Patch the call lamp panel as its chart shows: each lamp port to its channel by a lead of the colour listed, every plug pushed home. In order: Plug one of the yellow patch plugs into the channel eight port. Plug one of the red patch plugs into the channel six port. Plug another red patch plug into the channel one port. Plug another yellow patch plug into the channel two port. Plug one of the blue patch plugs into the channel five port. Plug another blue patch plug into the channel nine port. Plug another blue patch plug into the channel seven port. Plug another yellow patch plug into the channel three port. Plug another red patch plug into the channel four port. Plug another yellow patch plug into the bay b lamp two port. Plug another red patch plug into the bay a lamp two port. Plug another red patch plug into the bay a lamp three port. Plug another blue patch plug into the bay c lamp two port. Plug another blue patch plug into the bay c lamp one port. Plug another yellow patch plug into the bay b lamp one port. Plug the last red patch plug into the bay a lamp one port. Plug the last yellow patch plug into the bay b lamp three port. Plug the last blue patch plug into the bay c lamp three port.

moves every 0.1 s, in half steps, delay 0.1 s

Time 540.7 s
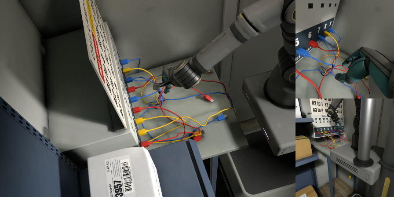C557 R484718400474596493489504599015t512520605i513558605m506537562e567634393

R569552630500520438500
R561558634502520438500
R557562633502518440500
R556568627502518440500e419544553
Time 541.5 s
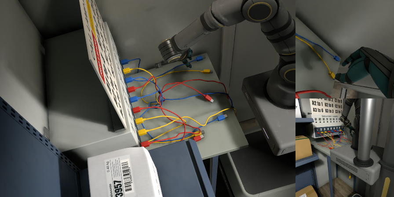C557 R506738437536593492513503599015t512520605i513558605m506537562e549643405

R539568510
R526548502501502492500
R514528499
hold
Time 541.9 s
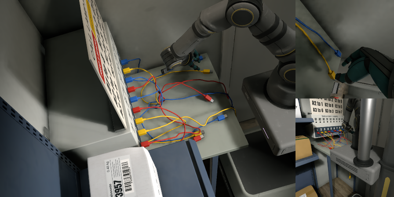C557 R513749441546588492517501599015t512520605i513558605m506537562e542649408

hold
hold
hold
R506508498501500508500
R514518497503498516500
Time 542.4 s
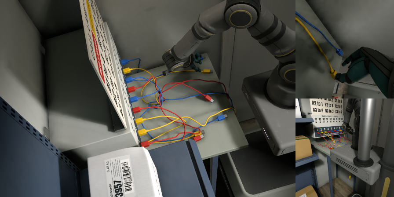C557 R514751441547588492517500599015t512520605i513558605m506537562e542650408

R522530495503498520500
R526538494503498518500t500503500i500498500
R522538497t500505500i500496500
R516532497t500505500i500496500
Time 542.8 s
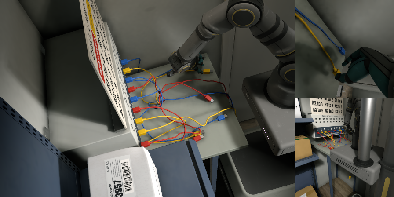C557 R517755440539592494516500599014t513521605i513558605m506537562e543648407

R508520499t500505500i500496500
Rt500505500i500495500
Rt500505500
Rt500505500i501495500
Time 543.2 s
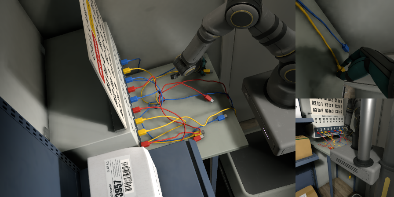C557 R519759440537593494516500599005t513527605i513553605m506537562e542649407

Rt500503499i500497499
Rt501508497i501492497m500500498
Rt501513495i502488495m500500497
Ri502487495
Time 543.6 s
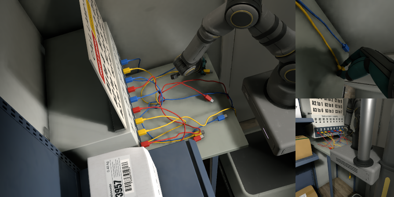C557 R519759440537593494516500599003t513529604i513551605m506537561e542649407

Rt501513496m500500497
hold
R500496500m500500497
R500490500
R498478498498496500500
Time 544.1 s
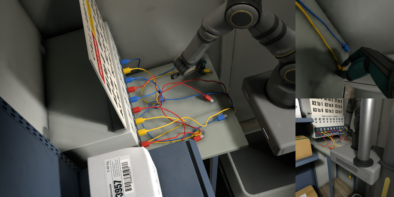C557 R519759440537593494516500599002t513529604i513550605m506537557e542649407

R494462496496490496500m500500498
R488450493491478493500
R479442487485464485500
R471438482481450479500m500500498
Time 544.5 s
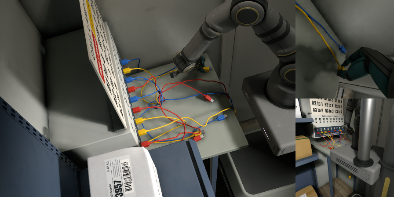C557 R518753439539592494509502600002t513529604i513550605m506537555e545646406

R464438476478438473500
R460440473478430471500e530480496
R460442471478426469500
R460442471480424467500
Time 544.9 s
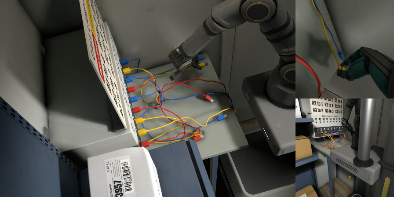C557 R513744436553585499478515596002t513529604i513550605m506537553e550643405

R460442471484424467500
R460442469486424467500
R460442467488424467500
R462444464490424465500
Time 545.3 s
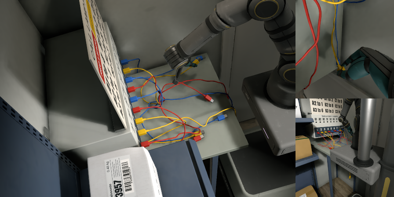C557 R507734432564575516445530578002t513529604i513550605m506537553e554640404

R463444462492424464500
R465446460494424464500
R467446458498424464500
R469446456500424464500
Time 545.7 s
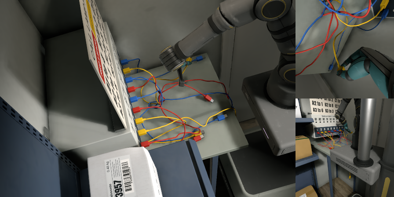C557 R501725427565564540425545549002t513529604i513550605m506537553e556639401

R471448454502424464500
R473448452504424464500
R475448452508424463500
R475450452510424461500
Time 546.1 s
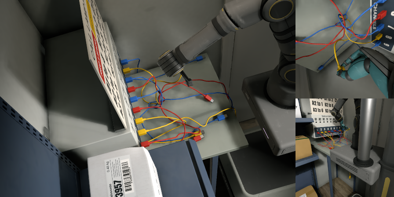C557 R497717420554552566422560517002t513529604i513550605m506537553e558637399

R475450452513424461500
R475450454515426461500
R477450453517428461500
R475452456519428461500t502513495i502488496m500501499
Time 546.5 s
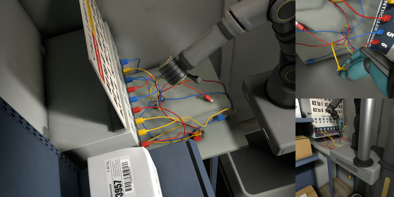C557 R492708413532537587434575492002t513529604i513550605m506537553e560637396

R473454456521428461500
R469458458523430460500
R465464458525430460500e494502498
R461472460530432462500
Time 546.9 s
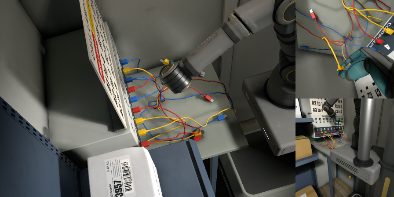C557 R487701407502523597457588480002t513530604i513551605m506538553e561636394

R455480461532432462500
R451484463534434462500
R448488463534436462500
R444492466532442464500
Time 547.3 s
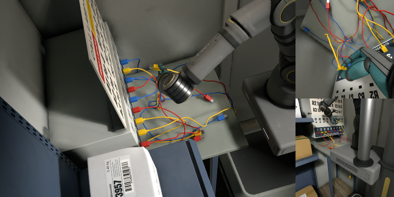C557 R479697400470510595484598485002t513530604i513551605m506538553e559637394

R440500470528452470500
R436506474523466478500
R437512480515478487500
R443514484
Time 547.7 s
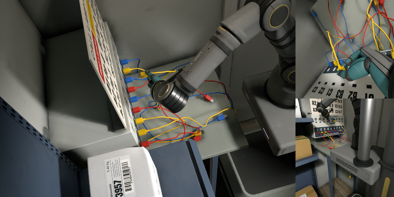C557 R469696395448503585502600498002t513530604i513551605m506538553e553640394

R453514489
R467510492
hold
hold
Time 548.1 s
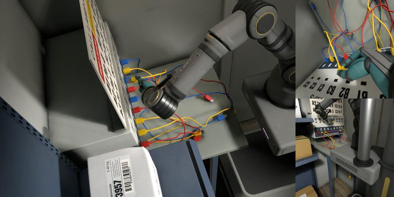C557 R462699393445502584504600500002t513530604i513551605m506538553e546645393

hold
hold
R496498502494496500500
R492496503490494499500
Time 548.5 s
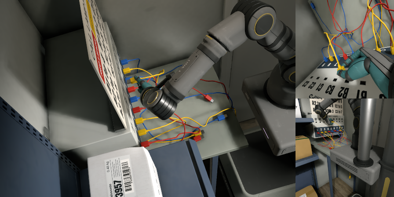C557 R461699393445502583504600500002t513530604i513551605m506538553e545645392

R488496501
R488498499
R486500499
R486500499
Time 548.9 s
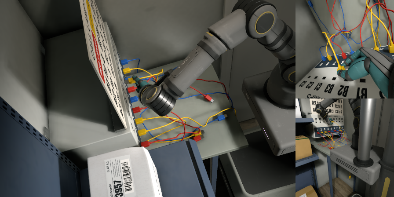C557 R460698393443506582504600496002t513530604i513551605m506538553e545645393

R488500499
R488498499t500512496i502486495
R488500499
R488500499
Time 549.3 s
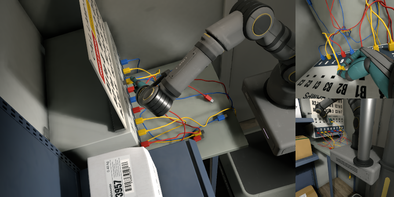C557 R458698393443506582504600496002t513530604i513551605m506538553e544646393

R490500499
hold
hold
hold
R494498498t501521491i504478490m500499501
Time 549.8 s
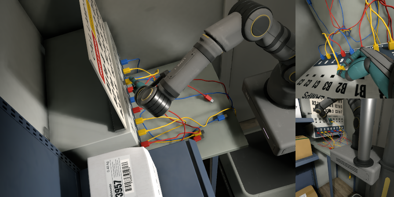C557 R457698393443506582504600496002t514530604i513551605m506538553e543647393

R492496499t503533482i507467480
R490494499t504536479i508465477
R488492499i507465477
R486490499m500501499
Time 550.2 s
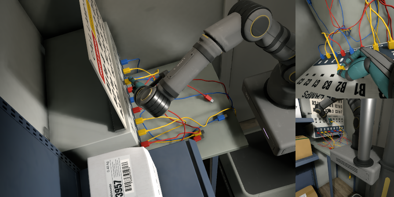C557 R456698392443506582505600496001t513531604i514550605m506537553e543647393

R482490497
R478490497
R476490496
R472490496
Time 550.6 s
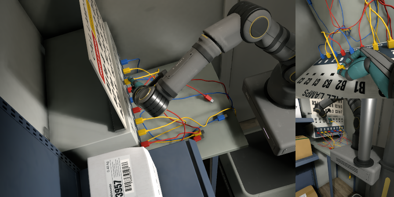C557 R456697392444506582505600496000t514532604i514551605m506538552e542648392

R472494496
R472496496
R474498496
R476498498
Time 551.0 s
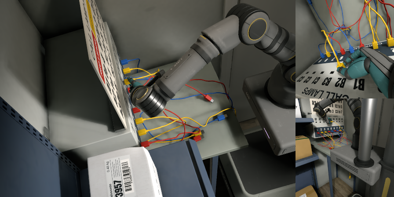C557 R454697392444506582506600496000t518535602i514555606m506538552e540649392

hold
hold
hold
hold
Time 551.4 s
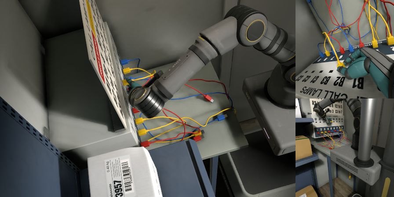C557 R453697392444506582506600496000t518536602i514555606m506538552e540650392

hold
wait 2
R488498499t500523487i505467484
R490500501t499508497i501488497
R494502500t500499500i500501500
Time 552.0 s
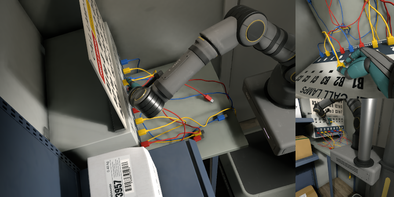C557 R453697391444506582506600496000t519536602i514555606m506538552e540650392

R500506502t499500500
R504508504t499500500
R510508505
R510506503t499498499i500504500e505496510
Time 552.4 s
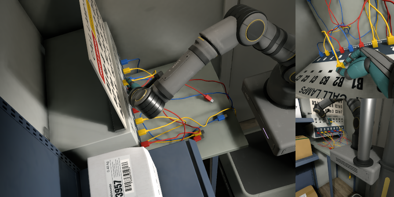C557 R453698391443506582505600496002t519533603i514557606m506538552e540649392

R510504501t497491500m500499504
R516502497t496489500i499502499m500499505
R526498492t495489501i499499500m500500505
R543494487t497495501i499498500m499500505
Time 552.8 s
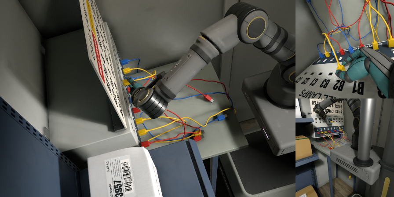C557 R455699392443506582504600496011t516525603i514560606m506537556e541648393

R561490488m499500505
R580482495498502500500t500501500m500500502
R592476504498504500500t500501500m500500502
R593474512492510505500
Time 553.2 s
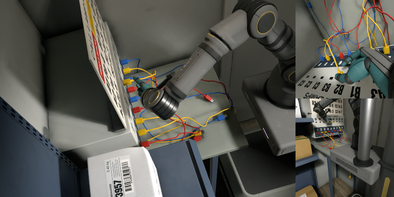C557 R463697390443506582504600496015t513520604i513558606m505537561e547643393

R589478516487520509500
R575484517479534515500
R563492514471546522500
R553498513466558526500
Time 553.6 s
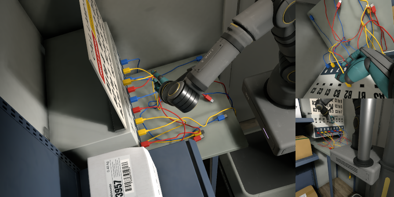C557 R477694391449508586499600490014t513520604i513558606m505537562e560637393

R545500511464564530500
R541504511466568530500
R537506512466570530500
R535512514470572530500
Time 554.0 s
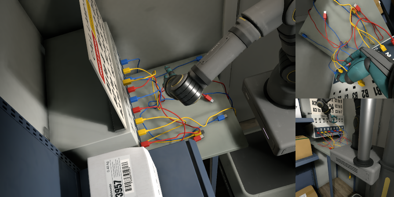C557 R486694394476519595479595476014t513520604i513558606m505537562e564635392

R533518514472572530500
R531524514474572530500
R529528514476574530500
R529530516478574530500
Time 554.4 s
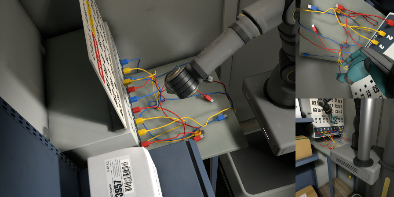C557 R493697395509533594454585474014t513520604i513558606m505537562e565635393

R527530516482576529500
R527532516484576529500
R525532516486578527500
R523534521490578527500
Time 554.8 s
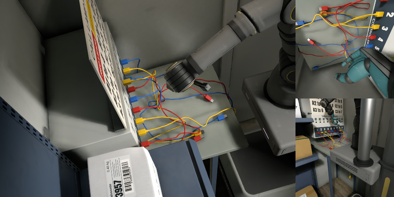C557 R498702397538547580433574489014t513520604i513558606m505537562e564635393

R520536523492578527500
R516538525496578526500
R512540527498578524500
R508544528500580524500e477510520
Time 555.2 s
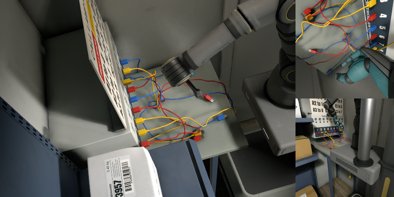C557 R503708400560557556424563516014t513520604i513558606m505537562e563635394

R506544530502580524500
R504546532504580524500
R504544532508578524500
R506546530511578521500
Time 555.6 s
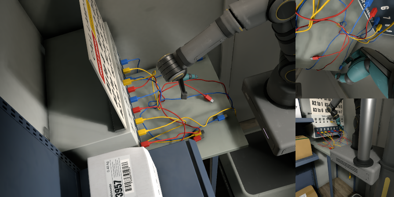C557 R504715403570566528431553549014t513520604i513558606m505537562e560637397

R506544530513578521500
R508546530515578519500
R508544530517578519500
R510546527521578519500
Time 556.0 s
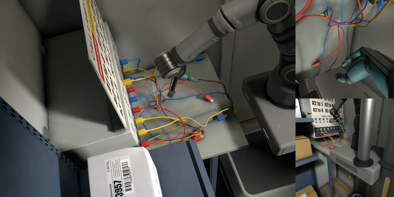C557 R505723407568573502452542577014t513520604i513558606m505537562e556639399

R510544525523578519500
R511546521527578518500
R511546519529576516500
R515546513531576516500
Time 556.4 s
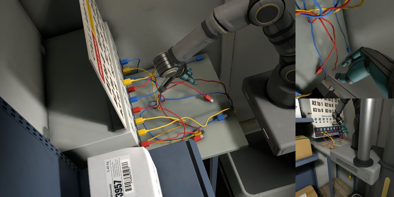C557 R507730410557580484486529595014t513520604i513558606m505537562e551641400

R517548509533574514500
R518550503535570514500e468522502
R522556497533566512500
R524558492529554510500
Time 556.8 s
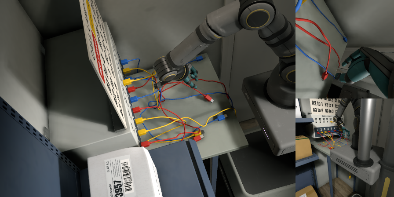C557 R509738412543588478524513596014t513520604i513558606m505537562e547644400

R523560490522542507500
R519552491516526505500
R513540491
R510524495
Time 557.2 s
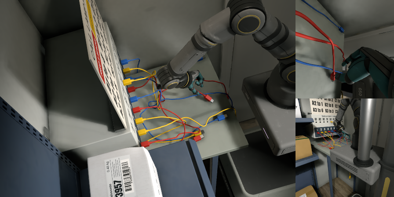C557 R512747410533592481547501588014t513520604i513558606m505537562e542648400

R504512498
hold
hold
R500500500
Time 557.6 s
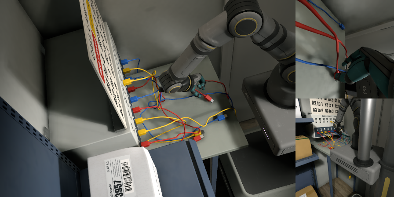C557 R513750410532593482549500587014t513520604i513558606m505537562e541649399

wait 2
R504500498505502508500
R510502495511504517500
R521506491520506531500
R529510486525508542500
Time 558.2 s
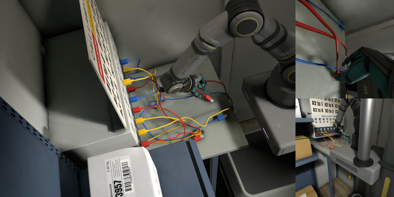C557 R513751409529594483550500587014t513520604i513558606m505537562e541648399

R529516486525508542500
R523522486520506537500t499502500i500495499
R514522493t499504500i500493499
R508522495507502512500i500494500
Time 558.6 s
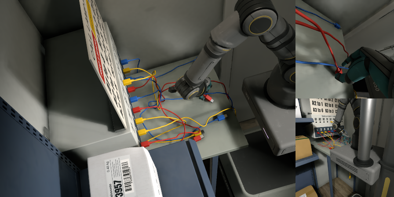C557 R517753408508600495553500585014t513521604i513557606m505537562e547643394

Rt500504500i500496500
Rt500504500i500495500
Rt500504500i501494500
Rt500501500i500498500
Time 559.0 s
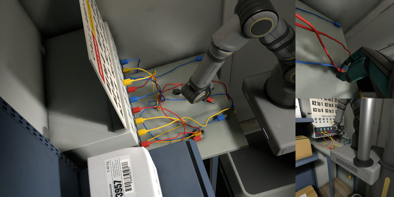C557 R518756407503600498554500584007t513525604i513551606m505537562e547644393

Rt500507499i501493498
Rt501513497i502488496m500500497
Rt501515496i502486495
Rt501511497i502490497
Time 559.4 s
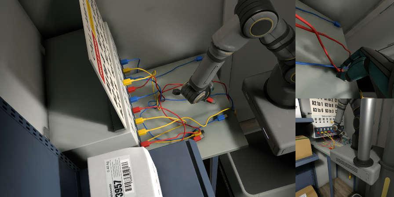C557 R518756407503600498554500584002t513528605i513547605m505537561e547644393

Rt501504499i501497499m500500497
hold
Rt500505499i500496499m500500497
hold
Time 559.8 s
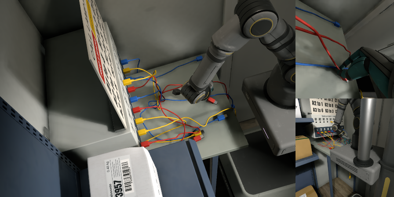C557 R518756407503600498554500584000t513530604i514545605m505537557e547644393

hold
Rt501506498i501494498m500500499
Rt501505498i501496498
Rt501499500i500502500m500500502
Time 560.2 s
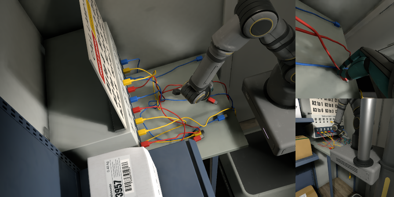C557 R518756407503600498554500584000t513531604i514544605m505537556e547644393

Rt500493500i499510500m500499504
Rt500490500i499513500m500498504
Rm500499504
Rm500500502
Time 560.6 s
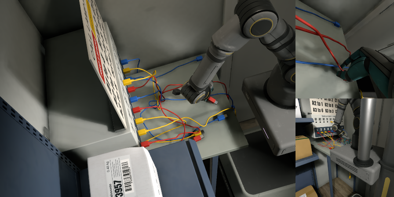C557 R518756407503600498554500584006t513525604i513552605m505536559e547644393

Rm500500502
Rm500501501
Rm500501501
Rm500501501
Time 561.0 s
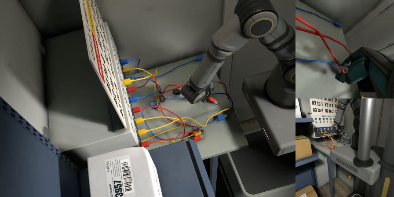C557 R518756407503600498554500584013t513521604i513558605m505536561e547644393

hold
hold
hold
hold
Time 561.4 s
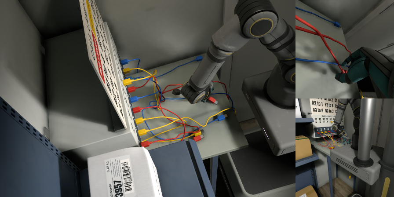C557 R518756407503600498554500584014t513520604i513558605m505537562e547644393

R498496502
R498490502
R498478502
R498464502
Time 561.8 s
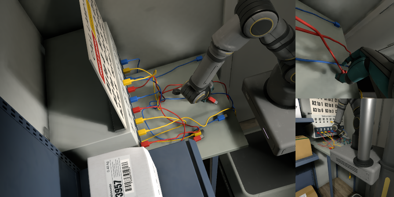C557 R518756407503600498554500584014t513520604i513558605m505537562e547644393

R498454500
R500454500
R500462500
R500476502
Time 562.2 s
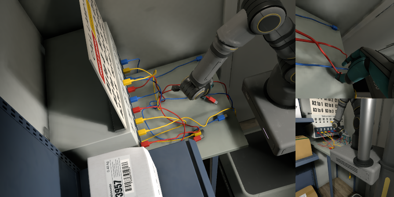C557 R517750407503600498554500584014t513520604i513558605m505537562e551641393

hold
hold
hold
hold
